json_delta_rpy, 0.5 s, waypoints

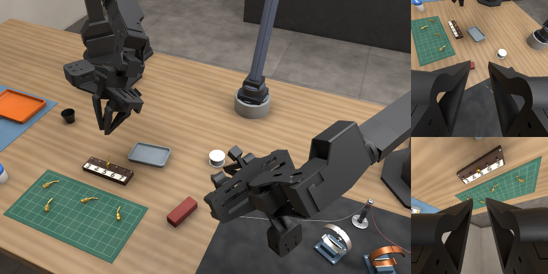R 365 -203 131, 46 -18 -87, 37 93 0, 19. L 401 97 174, -37 -70 -61, -90 43 6, 26. Camera 766 260 651, -64 -34 -69, -47 88 0

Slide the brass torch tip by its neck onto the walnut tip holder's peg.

{"done": true}
